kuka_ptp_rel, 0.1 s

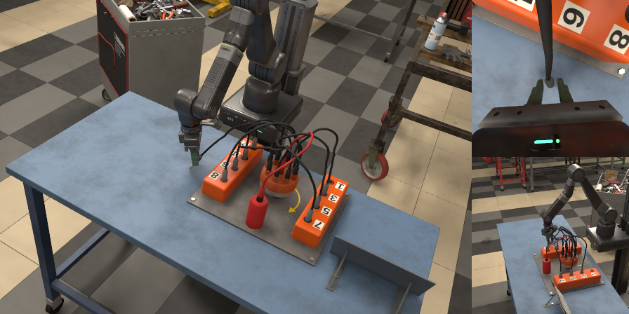R joints 0 45 93 13 47 -126, 504 -31 46, -8 16 -98, 89 45 0, 28. Torso joints 500. Base. Camera 1569 529 1028, -73 -29 -62, -46 88 14

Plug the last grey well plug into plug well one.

PTP_REL {A1 0.05, A2 0.15, A3 -0.15, A4 -0.03, A5 0.14, A6 -0.04}
GRIP(0.3)
